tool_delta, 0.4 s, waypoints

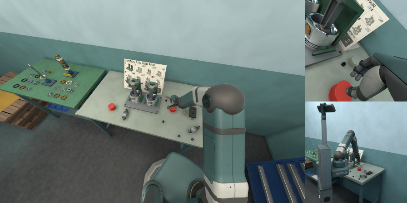R 175 739 488, 3 100 5, -7 -5 100, 24, tips 15 27 124, 24 66 126, 7 66 125. Base. Head 40 55. Camera 841, 0 82 57, 100 0 0

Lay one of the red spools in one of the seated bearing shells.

R478500510506502508499t500500500i500500500m500500500 B500500500
